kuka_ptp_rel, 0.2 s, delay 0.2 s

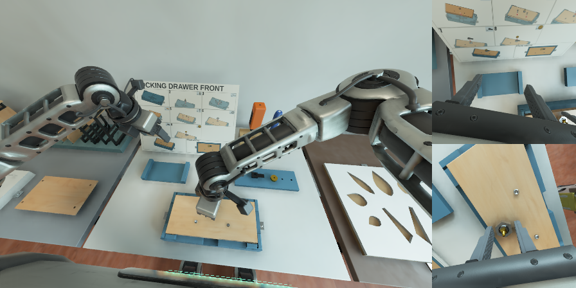R joints 88 4 -115 114 -103 68 -142, 263 27 74, 0 0 -100, -97 26 0, 39. L joints 44 57 -40 124 -118 93 35, 426 234 197, 33 -10 -94, -29 -96 0, 80. Torso joints 463. Base. Camera 117 7 532, 65 6 -76, 9 -100 0

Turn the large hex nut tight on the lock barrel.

R: PTP_REL {A1 -0.02, A2 0.01, A3 0.03, A4 0.00, A5 -0.01, A6 0.03, A7 0.24}
R: GRIP(0.0)
